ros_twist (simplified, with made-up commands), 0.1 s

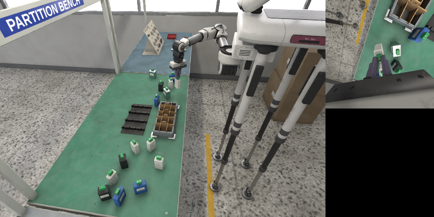R 563 -60 183, 0 0 -100, 72 70 0, 12. Base. Camera 320 1067 852, 24 -73 -64, -96 -29 -2

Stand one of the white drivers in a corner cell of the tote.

twist: {linear: {x: -0.025, y: 0.267, z: 0.047}, angular: {x: -0.01, y: -0.01, z: -1.09}}
gripper: {position: 0.000}
cmd_vel: {linear: {x: 0.000, y: 0.000}, angular: {z: 0.00}}
